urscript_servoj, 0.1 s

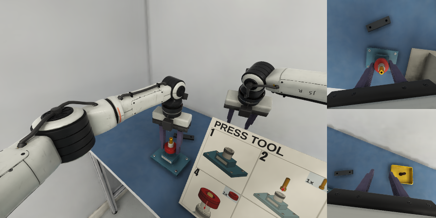R joints 103 29 -110 72 -98 70 66, 669 -242 1010, 40 -15 -90, -35 -94 0, 55. L joints 84 -3 -85 40 83 -89 -157, 590 19 932, 0 0 -100, -33 -94 0, 52. Torso joints 402. Base. Camera 158 8 1392, 84 8 -54, 9 -100 0
servoj([1.7997, 0.5148, -1.9128, 1.2579, -1.7186, 1.2153, 1.1474]) # right
rq_move(146) # right
servoj([1.4738, -0.0451, -1.4889, 0.7013, 1.4444, -1.5565, -2.7379]) # left
rq_move(151) # left
set_torso([0.402])
set_base([0.000, 0.000, 0.0000])

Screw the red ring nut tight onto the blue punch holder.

servoj([1.8001, 0.5154, -1.9129, 1.2593, -1.7190, 1.2154, 1.1483]) # right
servoj([1.4744, -0.0441, -1.4888, 0.7027, 1.4443, -1.5560, -2.7509]) # left
rq_move(131) # left
set_base([0.000, 0.000, 0.0003])
